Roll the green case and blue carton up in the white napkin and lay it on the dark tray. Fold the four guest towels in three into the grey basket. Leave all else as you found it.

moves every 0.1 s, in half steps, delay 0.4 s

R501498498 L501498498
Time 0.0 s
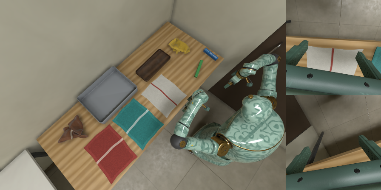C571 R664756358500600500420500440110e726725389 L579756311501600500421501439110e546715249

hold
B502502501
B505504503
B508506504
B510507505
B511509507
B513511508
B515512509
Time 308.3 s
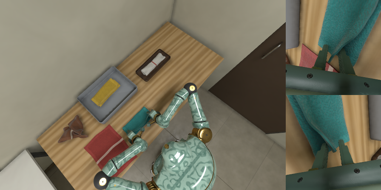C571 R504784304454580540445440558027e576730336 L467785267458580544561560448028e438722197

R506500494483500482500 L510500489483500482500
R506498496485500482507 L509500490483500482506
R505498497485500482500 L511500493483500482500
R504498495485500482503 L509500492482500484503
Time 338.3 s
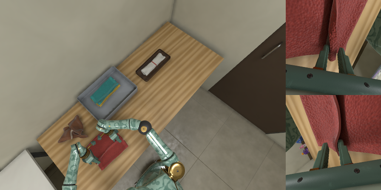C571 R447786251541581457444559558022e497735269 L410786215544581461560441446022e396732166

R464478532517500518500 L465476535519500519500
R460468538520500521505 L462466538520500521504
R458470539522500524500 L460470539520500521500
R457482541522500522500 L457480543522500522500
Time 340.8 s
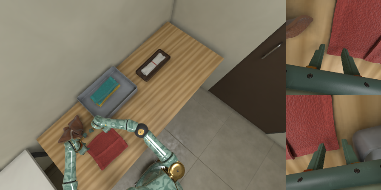C571 R422788275503600495430506572038e492734265 L384788239506600498574494433038e400732171

L500504500
R500504500 L500502500
hold
hold
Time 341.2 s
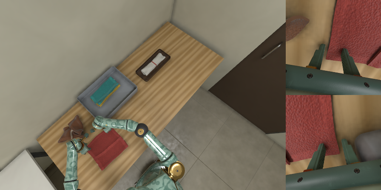C571 R422792275503600494431506572038e492736266 L384793239506600497574493433038e399734171

R503504499500500500494 L501502498500500500495
R503504497500500500489 L503502497500500500489
R505504497 L503502497
R505504497500500500494 L503504497500500500494
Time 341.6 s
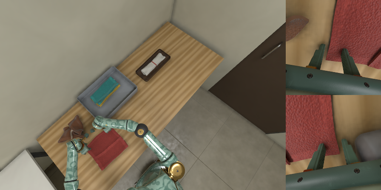C571 R422792275503600493431507572038e491736265 L384793239506600497574493433038e399735171

R506504496 L506502496
R503506497502500501495 L504504495500500500495
R504504495 L504504495
R503506497501500503494 L503504497501500503495
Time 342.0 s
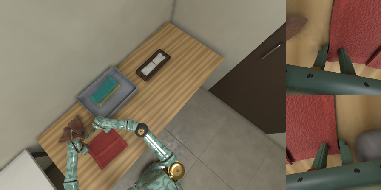C571 R423792275503600493431507572021e492736266 L385793238507600497574493433021e399735170

R503504497 L503504497
R505506497502500501497 L503504497502500501497
R505506497502500501500 L504504495502500501500
R503506497501500503500 L504504495501500503500
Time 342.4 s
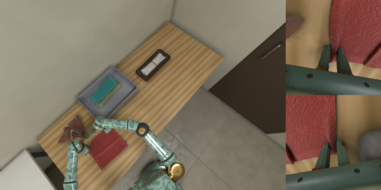C571 R423792274503600494431506572010e493736267 L386793238507600497574493433011e398734169

R505504497501500503500 L503504497501500503500
R506504496504500501500 L503504497501500503500
L501504496
hold
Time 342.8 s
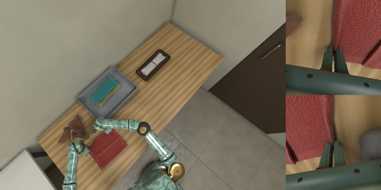C571 R424792274501600495431505572006e495736268 L386793237505600499574495433006e397734167

hold
R503496497500500500500 L503494497502500501500
R506486496501500503500 L504482493503500503500
R509472492503500505500e517490512 L508468490504500506500
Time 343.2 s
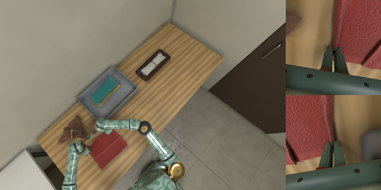C571 R424791273500600497431502572006e497735270 L387793237504600500574497433006e396733166

R512460489504500506500e523484512 L510458489504500506500
R515458486506500506500 L513456487506500506500
R516460484508500507500 L513460485506500508500
R519464481510500509500 L516462482508500509500
R521464480510500509500 L519464481510500509500
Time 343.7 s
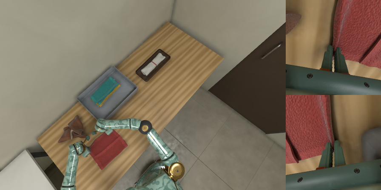C571 R425789272498600497431501572006e499734271 L387790236502600502574500433006e395731163

R523466476509500511500 L520468479511500510500
R523470476511500512500 L521472480511500512500
R525476475511500512500 L525478476511500512500
R528480473511500512500 L525480475511500512495
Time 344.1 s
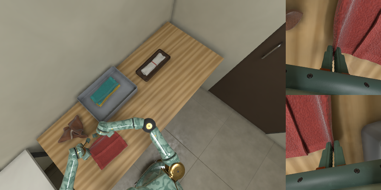C571 R428781269493600503431493572006e505729274 L390781233496600507574507433006e393726157

R529484470513500513500 L523484474513500513500
R531486470513500513500 L526486473513500513500
R531488470513500513500 L528490473513500513500
R531494470513500513500 L525494475512500514500
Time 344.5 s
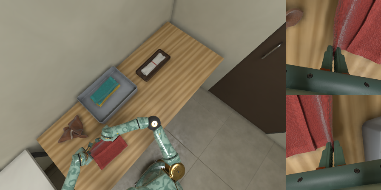C571 R433775264484598511432481571006e512726276 L395775229488598515573519435006e391722150

R529502470513500513500 L525504475512500514500
R529510470512500514500 L526512473512500514500
R529518470512500514500 L525516475515500513500
R528520473511500512500 L525520476515500513500
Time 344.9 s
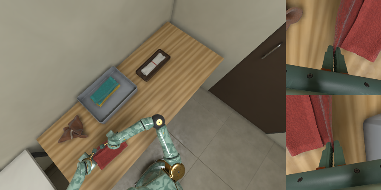C571 R439772258475595520435468569006e518723278 L400772223479595524571531437004e389720142

R525522476511500512500 L520524479513500513500
R522526478511500512500 L519526481512500514500
R520530479511500512500 L516530482512500514500
R519532481511500510500 L516532484511500512500
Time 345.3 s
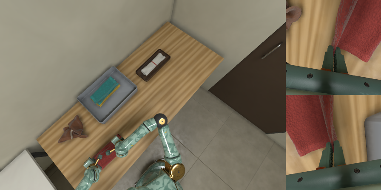C571 R445774252465589529439455565006e522723280 L406774218470590533567544441004e388720137

R515528486510500508500 L512528489510500509500
R509520490506500506500 L509520492506500506500
R506510496 L504510495503500503500
L501502498501500503500
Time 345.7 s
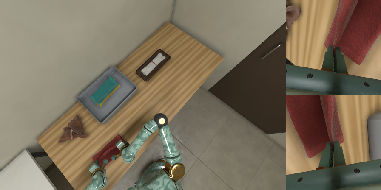C571 R450779248458583537443444561006e522725280 L410780214461583541562556445004e387722136

hold
hold
R501500498500500500518 L501498498500500500520
hold
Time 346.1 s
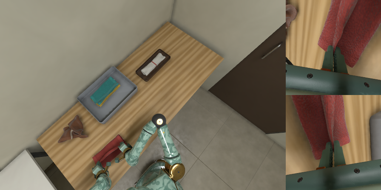C571 R452784246454579541446439558006e520726280 L411785212458579544560561448004e387723138

hold
hold
hold
hold
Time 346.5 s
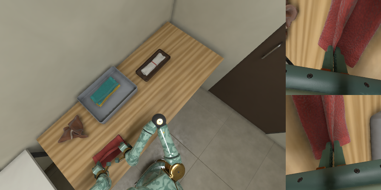C571 R452784245454579541446439558011e520726280 L411785212458579544560561448013e387723138

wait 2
R506496496497500497504 L506498496497500497503
R511496491492500491510 L512496489492500491510
R514494488487500487500 L515494486487500487500
R515494486484500484506 L518494485484500484506
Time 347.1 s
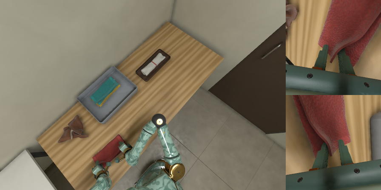C571 R452784245454579541446439558024e520726280 L411785212458579545560561448024e387723138

R513496487485500482500 L515496486483500482500
R510498489485500482507 L513498487483500482506
R509498492483500482500 L509500490483500482500
R508498494483500482506 L509500492483500482507
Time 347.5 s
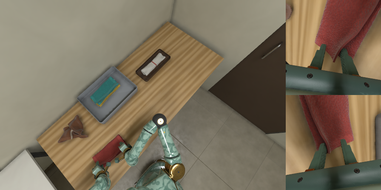C571 R454784243459584535442447562040e521726280 L414784210463584539563554444040e387723137

R508500494483500482500 L508500494483500482500
R506500494485500482503 L506500494482500484503
R506500496488500486500 L504500493485500487500
R503500497490500491500 L504498495490500491500
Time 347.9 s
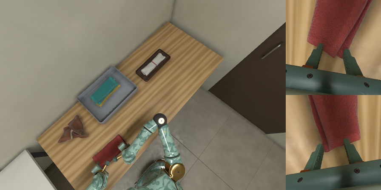C571 R456783241471593524436463567053e521727281 L416784208475593528569537439053e386723136

hold
hold
R501498498500500500500 L502500501500500500500
hold
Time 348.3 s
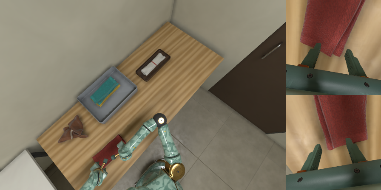C571 R457783240482597514433477570056e521728281 L417784207486597518573522435056e386724137

hold
R500504500 L501502498
R500508500 L501508498
R500514500 L501514498
R500516500499500497500 L503516499498500499500
R500518500 L503516499
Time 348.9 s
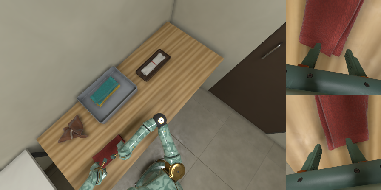C571 R457783240483598512432479571056e521729281 L417784207487598516573521435056e386724138

R500518500 L503518499
R500518500 L503518499501500498500
R499518502 L501518498
R499514502 L500512500
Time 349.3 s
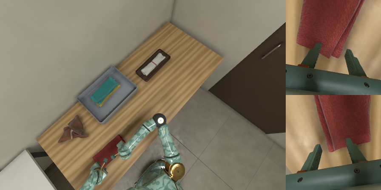C571 R457786240484598512432480571056e521730281 L417787207487598516573520435056e386726138

R500510500498500499500 L502508501498500499500
L502504501
hold
hold
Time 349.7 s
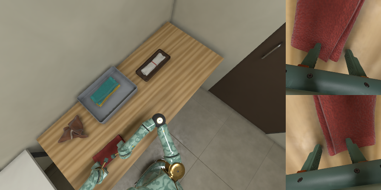C571 R457790241484598512432481571056e520732281 L418791207488598516573519435056e385728138

R497506503503500503491 L497504503503500503491
R494504506506500506483 L494504506506500506483
R491504508508500509500 L491504510510500508500
R491502508508500509493 L493502508510500508492
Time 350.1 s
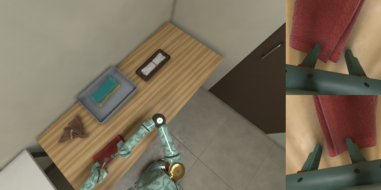C571 R457791241485598511432482571055e520733282 L418791207488598515573518434056e385728139

R491504508508500509500 L494504506508500509500
R494504506508500509495 L494502506508500509496
R494504506509500511500 L491504508510500509500
R494504506510500509497 L492502506510500508496
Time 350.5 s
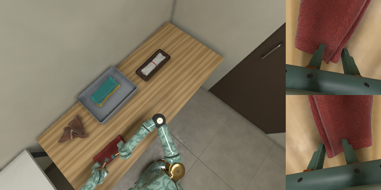C571 R456791242481597515433476570032e520733281 L417791208484597519572525436031e385728139

R491504508508500509500 L494504504508500509500
R494504506508500509496 L494504504508500509496
R496504505507500511500 L494504504510500509500
R496504505510500509496 L494504504510500508497
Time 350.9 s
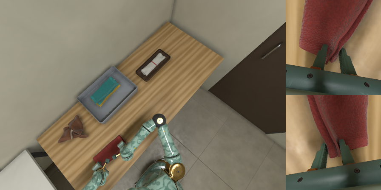C571 R455791242475595521435468568025e520732281 L416791208478595524571532437024e385728139

R494506506510500509500 L494504506510500509500
R494504504510500509496 L494504504510500509496
R494506506508500509500 L494504506508500509500
R494504504508500509493 L496504505508500509494
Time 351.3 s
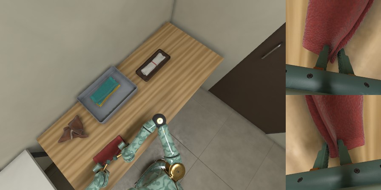C571 R454791243469592526437460567018e520732281 L415791209473591530569540440019e385728138

R494506504508500509500 L496504505508500507500
R497504503508500509493 L497504501506500506494
R497506503506500506493 L497504501504500506494
R497506503504500506494 L500504500503500505495
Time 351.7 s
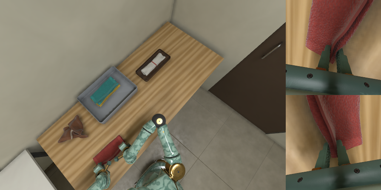C571 R454791243464588531440452564014e520731281 L415791209467588535566548442012e386727138

R497506503501500503494 L498504499501500503495
R497506503500500500494
hold
hold
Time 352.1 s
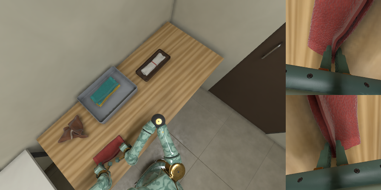C571 R454791244460584536442446561012e519730280 L415791210463584539563554444009e386727139

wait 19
R497498503 L498496499
R496490505 L497488501
R494478504501500503500 L497476501
R496468505 L497466503502500501500
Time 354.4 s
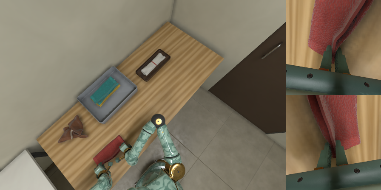C571 R454791244460584536442446562011e519730280 L415791210462584540563555445009e386727139

R496460507 L495460503
R493458508502500501500 L494456504501498503500
R491456510504500501500 L494452506503498503500e509468492
R490452511 L493450508503500503500
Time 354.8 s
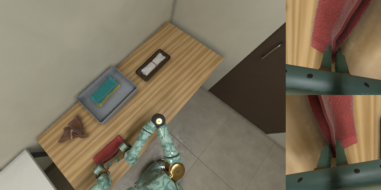C571 R453788244459584536443445561011e519729280 L414788210463584539563554445009e386725139

R487444513503500503500 L490446511503500503500
R484440518 L487440513
R480436521503500503500 L486436517503500503500
R477436524 L483436520503500505500
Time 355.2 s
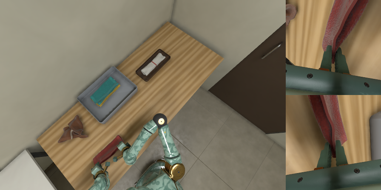C571 R451779246458583537443444561011e521724280 L413779211462583540563556446009e387721136

R474438527503500503500 L480440523503500505500
R471444530503500503500 L477442526503500503500
R467448536505500504500 L473446531505500504500
R462450540 L467450537
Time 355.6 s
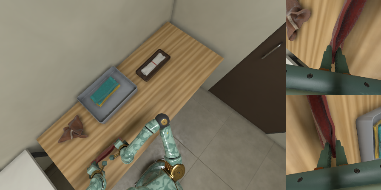C571 R447766250457582538444443560011e524719278 L410766214461582542562557446008e389715134

R457454547503500503500 L460454544503500505500
R454460550503500503500 L457460547503500505500
R460468544505500504500 L464468539505500504500
R473478531 L474478527
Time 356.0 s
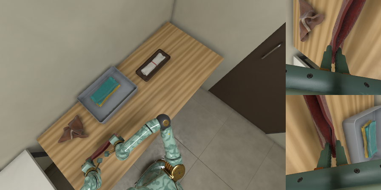C571 R441754257456580540445441559011e525715277 L405754220459580543561559447008e392711134

R487488515 L485488514
L496494505
R500498500
hold
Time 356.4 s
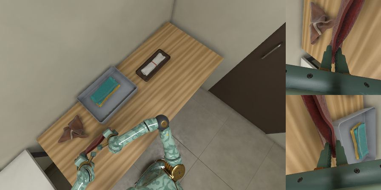C571 R432747267455579541446439558011e522713275 L396747229458579544560561448008e393709138

hold
hold
hold
hold
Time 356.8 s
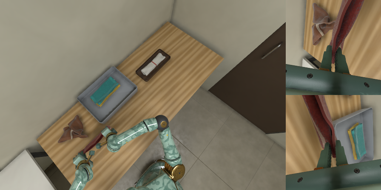C571 R431746268454579541446439558011e522713275 L395746231458579545560561448008e394709139

hold
hold
hold
hold
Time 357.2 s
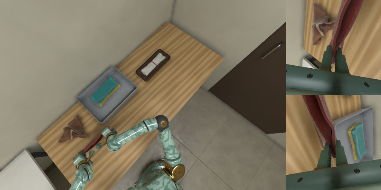C571 R431746268454579541446439558011e522713275 L395746230458579545560561448008e394709139

hold
hold
hold
hold
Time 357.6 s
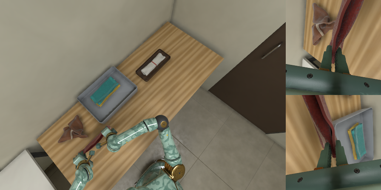C571 R431746268454579541446439558011e522713275 L395746230458579545560561448008e394709139

hold
hold
hold
hold
